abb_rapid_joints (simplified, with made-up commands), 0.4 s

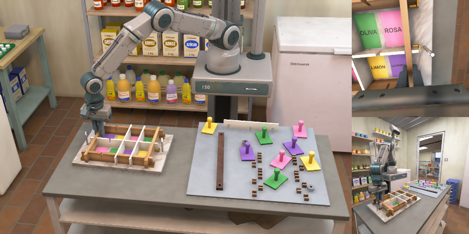R joints 43 59 -8 72 9 50 -50, 491 -465 48, 0 0 -100, -4 -100 0, 10. Torso joints 422. Base. Camera 1835 69 1009, -83 -14 -54, -14 99 -3
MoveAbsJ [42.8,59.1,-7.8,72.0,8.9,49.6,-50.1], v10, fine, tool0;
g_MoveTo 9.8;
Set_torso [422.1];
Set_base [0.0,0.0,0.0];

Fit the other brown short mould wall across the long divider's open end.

MoveAbsJ [42.8,59.2,-7.8,71.9,8.9,49.5,-50.1], v10, fine, tool0;
g_MoveTo 20.8;
